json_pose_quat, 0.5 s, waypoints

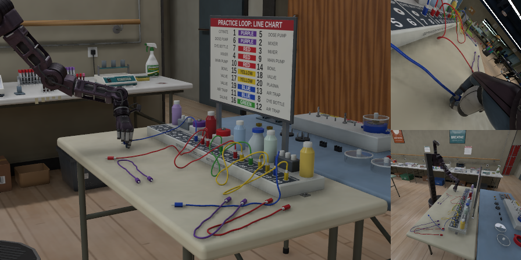R 187 -611 11, -2 2 -100, -81 -58 0, 0, tips 10 34 103, 15 40 104, 6 36 57, -8 33 51, -17 33 47. Base. Camera -1643 -1391 526, 94 26 -22, 27 -96 0
{"arm": {"position": [0.187, -0.611, 0.011], "rotation": [0.006, -0.889, 0.458, 0.015], "gripper": 0.000, "thumb": [0.010, 0.034, 0.103], "index": [0.015, 0.040, 0.104], "middle": [0.006, 0.036, 0.057], "ring": [-0.008, 0.033, 0.051], "little": [-0.017, 0.033, 0.047]}, "base": [0.000, 0.000, 0.000]}

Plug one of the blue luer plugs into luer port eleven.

{"arm": {"position": [0.186, -0.610, 0.013], "rotation": [0.006, -0.890, 0.456, 0.017], "thumb": [0.010, 0.031, 0.103], "index": [0.014, 0.044, 0.104], "little": [-0.018, 0.033, 0.047]}}
